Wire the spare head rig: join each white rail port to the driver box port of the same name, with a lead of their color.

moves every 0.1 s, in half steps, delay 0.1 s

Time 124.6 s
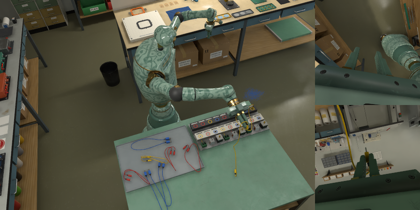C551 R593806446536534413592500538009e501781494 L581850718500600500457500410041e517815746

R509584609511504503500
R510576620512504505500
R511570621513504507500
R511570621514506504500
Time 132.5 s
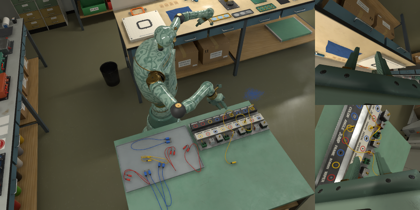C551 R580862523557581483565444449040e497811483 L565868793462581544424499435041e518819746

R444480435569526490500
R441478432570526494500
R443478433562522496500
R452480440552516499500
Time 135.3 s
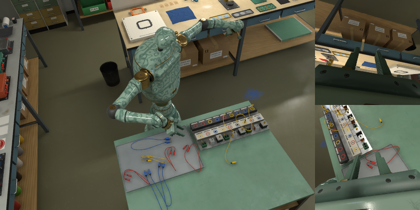C551 R504855474571571498497500400040e397817499 L631868739484581556404500473041e569819716

B501505420
B500505419
B500506416
B500506414
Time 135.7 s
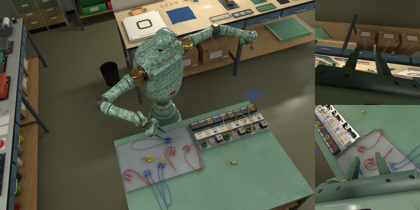C551 R472855470568571482474500403040e374817519 L656868700497581559400500495041e589819693

B501506413
B501506411
B501506411
B501506411
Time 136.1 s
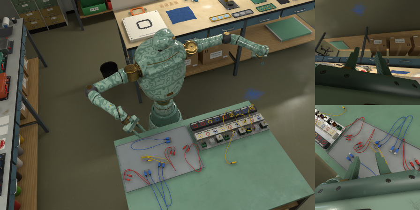C551 R436855476562571465451500413040e353817548 L672868652512581557402500520041e606819661

B501506411
B500506410
B500506410
B501506411
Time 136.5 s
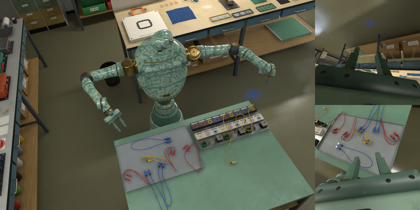C551 R402855491550571450430500429040e340817582 L676868600526581552411500545041e614819626

B501506412
B501506413
B500505415
B500505417
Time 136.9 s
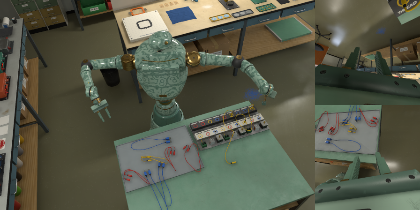C551 R374855513536571439414500449040e337817617 L666868549539581544425500566041e613819590

B500505420
B501506422
B501505425
B501505428
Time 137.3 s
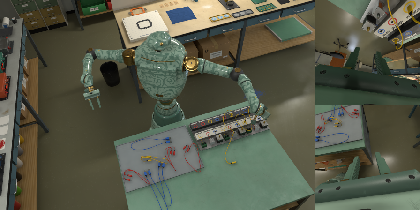C551 R353855540521571432404500470040e342817649 L645868507548581534443500582041e603819559

B500504431
B500504436
B500504440
B500504444
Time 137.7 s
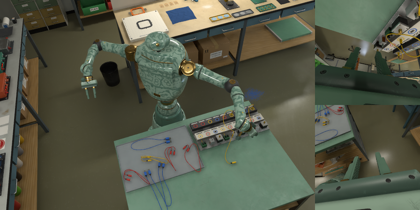C551 R341855566507571430400500490040e352817676 L620868475554581523461500592041e590819534

B500504448
B501503452
B501503457
B500503462
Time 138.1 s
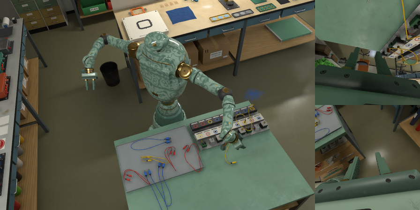C551 R335855588496571429400500506040e363817694 L598868454557581515475500597041e576819518

B500502468
B500502473
B500501478
B500501483
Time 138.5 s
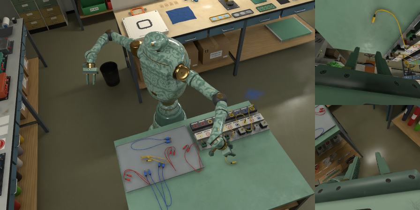C551 R333855601489571430401500515040e371817704 L581868443558581509485500599041e566819508

B500501488
hold
hold
hold
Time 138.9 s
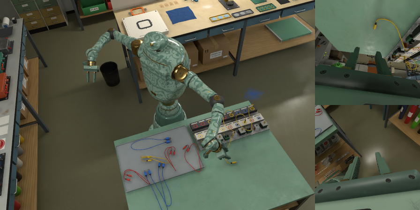C551 R333855607486571431402500519040e375817708 L575868439558581507489500599041e562819505

hold
L504498503
L515500510501500497500
L531504520501498493500
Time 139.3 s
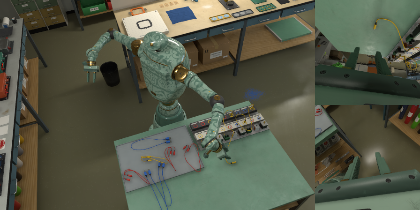C551 R333855607486571431402500519040e375817708 L575868439558581507488500599041e563818505

L545522528502498487500
L548546531503498480500
L538576525504496473500
L526596515504496470500
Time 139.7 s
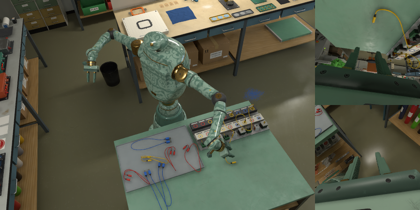C551 R333855607486571430402500519040e375817708 L583873444565575509487500599041e566816508

L514596509504496473500
L507584505503498476500
L505562504500498484500
L504542503500498491500
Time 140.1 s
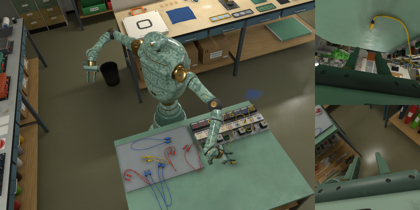C551 R333855606486571431402500519040e375817708 L587892447579560513484499599041e559828503

L501522502
hold
hold
hold
